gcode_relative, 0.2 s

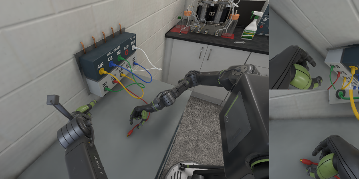R 479 -31 55, 18 69 -70, 97 -25 0, 17, tips 15 24 124, 15 69 125, 7 44 74, -10 40 66, -21 39 59. L 622 83 284, 5 -96 -27, -77 -21 60, 17, tips 15 -24 124, 15 -69 125, 7 -43 74, -10 -40 66, -21 -39 59. Base. Camera 306 371 694, 28 -69 -66, -94 -35 -4

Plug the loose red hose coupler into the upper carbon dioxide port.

T1 G91 G1 X6.4 Y0.6 Z0.1 A0.1 B0.1 C-1.6 S16.6
